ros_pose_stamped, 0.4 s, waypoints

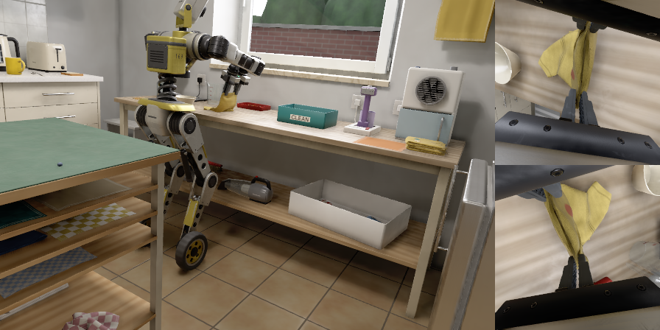R 543 27 903, 2 32 -95, 5 95 32, 6. L 431 21 903, 1 33 -95, -4 -94 -33, 8. Base. Camera -1353 -1382 1121, 80 54 -28, 58 -81 8
right_pose: {position: {x: 0.5430, y: 0.0274, z: 0.9029}, orientation: {x: 0.026, y: 0.986, z: 0.163, w: 0.004}}
right_gripper: {position: 0.0061}
left_pose: {position: {x: 0.4315, y: 0.0209, z: 0.9029}, orientation: {x: -0.986, y: 0.022, z: -0.001, w: 0.165}}
left_gripper: {position: 0.0084}
base: {forward: 0.0000, left: 0.0000, turn_left: 0.000}

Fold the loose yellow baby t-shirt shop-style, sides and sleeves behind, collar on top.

right_pose: {position: {x: 0.5460, y: -0.0244, z: 0.8522}, orientation: {x: 0.026, y: 0.991, z: 0.129, w: 0.003}}
right_gripper: {position: 0.0040}
left_pose: {position: {x: 0.4345, y: -0.0304, z: 0.8514}, orientation: {x: -0.991, y: 0.026, z: -0.004, w: 0.131}}
left_gripper: {position: 0.0086}
base: {forward: -0.0002, left: 0.0000, turn_left: 0.000}
